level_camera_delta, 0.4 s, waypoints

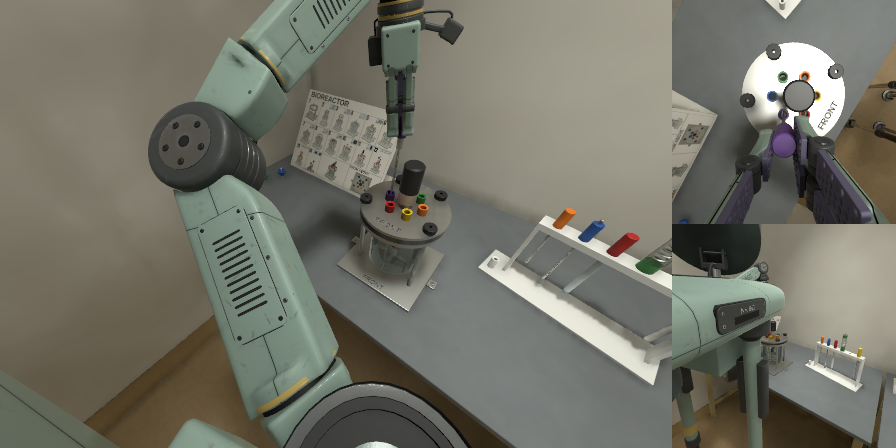R 117 190 457, 17 99 -3, -17 -1 -99, 17. Base. Head 22 45. Camera 1351, 0 70 71, 100 0 0

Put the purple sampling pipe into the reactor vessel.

R502576503500542501483 B500500500
